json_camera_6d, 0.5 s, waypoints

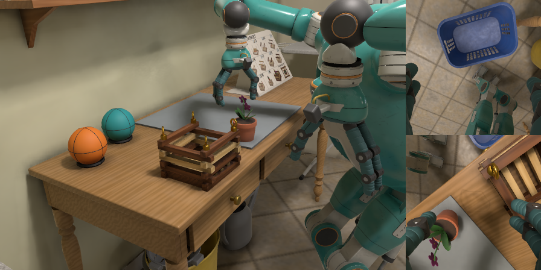R 100 -111 1063, 4 92 39, -92 19 -34, 90, tips 0 -55 146, 12 53 147, -12 53 147. L 217 54 606, 5 92 39, -62 -28 73, 126, tips 0 75 145, 12 -74 147, -12 -74 147. Base. Camera 514, -5 -92 -39
{"right": {"position": [0.100, -0.111, 1.063], "rotation": [0.388, 0.342, -0.856, -0.921, 0.187, -0.342], "gripper": 0.090, "thumb": [0.000, -0.055, 0.146], "index": [0.012, 0.053, 0.147], "middle": [-0.012, 0.053, 0.147]}, "left": {"position": [0.217, 0.054, 0.606], "rotation": [-0.785, 0.276, -0.555, -0.618, -0.282, 0.734], "gripper": 0.126, "thumb": [0.000, 0.075, 0.145], "index": [0.012, -0.074, 0.147], "middle": [-0.012, -0.074, 0.147]}, "base": [0.000, 0.000, 0.000]}

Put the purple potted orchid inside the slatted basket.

{"right": {"position": [0.114, -0.135, 1.110], "rotation": [0.857, 0.160, -0.490, -0.513, 0.363, -0.778], "gripper": 0.091, "thumb": [0.000, -0.055, 0.146], "index": [0.012, 0.053, 0.147], "middle": [-0.012, 0.053, 0.147]}, "left": {"position": [0.217, 0.054, 0.606], "rotation": [-0.785, 0.275, -0.555, -0.618, -0.281, 0.734], "gripper": 0.126, "thumb": [0.000, 0.075, 0.145], "index": [0.012, -0.074, 0.147], "middle": [-0.012, -0.074, 0.147]}, "base": [0.000, 0.000, 0.000]}
